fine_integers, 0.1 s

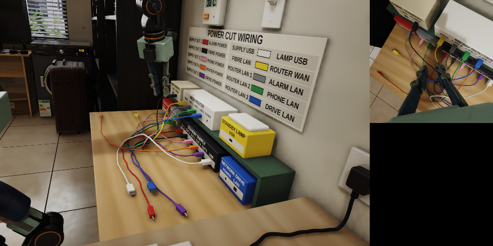R 550 167 916, 22 23 -95, 72 -69 0, 24. Camera 307 -653 1129, 36 86 -36, 93 -36 8
55020,16705,91594,-27403,-11737,-4545,2396

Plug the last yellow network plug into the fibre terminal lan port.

53873,22024,91594,-26491,-13315,-4397,2396
